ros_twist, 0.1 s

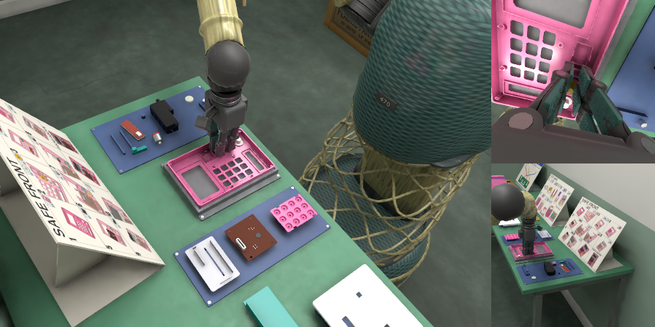R 604 -132 33, 0 0 -100, -2 -100 0, 11. Camera 1017 394 799, -43 -46 -78, -79 60 8

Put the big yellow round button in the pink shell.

twist: {linear: {x: 0.000, y: 0.000, z: 0.000}, angular: {x: 0.00, y: 0.00, z: 0.00}}
gripper: {position: 0.008}
